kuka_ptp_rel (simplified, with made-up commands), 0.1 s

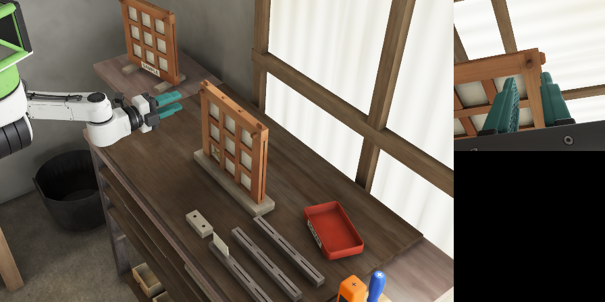R joints -73 70 109 135 26 -41 2, 837 -58 1133, 91 -40 0, 0 0 100, 28. Torso joints 547. Base. Camera -144 -819 1980, 66 40 -64, 51 -86 0

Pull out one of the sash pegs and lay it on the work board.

PTP_REL {A1 1.39, A2 -0.06, A3 -0.71, A4 -1.13, A5 -0.41, A6 -0.15, A7 -0.03}
